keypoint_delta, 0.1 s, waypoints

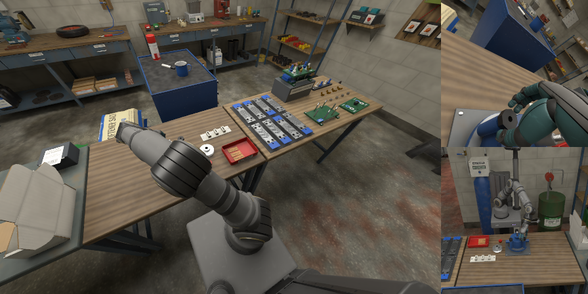R -284 529 439, 0 100 0, 22 0 98, 38, tips 12 14 104, 20 64 105, 6 65 105. Base. Camera 659, 0 78 63, 100 0 0

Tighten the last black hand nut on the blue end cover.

R499500498536501499465501502t500499500i500499500m500500499 B500499500
